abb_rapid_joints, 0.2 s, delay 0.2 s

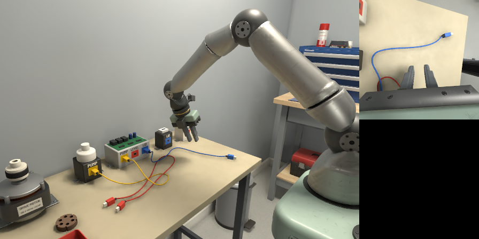R joints -12 43 -9 91 -14 60 90, 565 -16 99, -19 -33 -92, -95 -19 26, 22. Torso joints 524. Camera -36 722 507, 64 -70 -33, -73 -68 2
MoveAbsJ [-12.3,43.0,-9.3,91.4,-13.8,59.7,89.6], vmax, fine, tool0;
g_MoveTo 21.7;
Set_torso [524.2];

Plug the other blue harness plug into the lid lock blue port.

MoveAbsJ [-3.8,46.4,-13.6,88.5,0.9,71.9,102.8], vmax, fine, tool0;
